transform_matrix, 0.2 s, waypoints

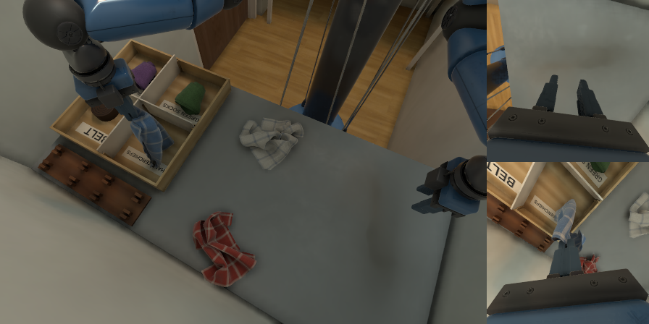R 531 -347 274, 2 0 -100, -79 62 -2, 2. L 371 312 186, 0 0 -100, 100 3 0, 36. Base. Camera 665 47 731, -31 -22 -93, -49 87 -4
right matrix: -0.617 -0.787 0.021 0.531 -0.787 0.617 0.001 -0.347 -0.014 -0.016 -1.000 0.274; gripper: 0.002
left matrix: -0.031 1.000 -0.001 0.371 1.000 0.031 0.001 0.312 0.001 -0.001 -1.000 0.186; gripper: 0.036
base: 0.000 0.000 0.000

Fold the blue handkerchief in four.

right matrix: -0.605 -0.796 0.009 0.530 -0.796 0.605 -0.001 -0.334 -0.004 -0.008 -1.000 0.273; gripper: 0.001
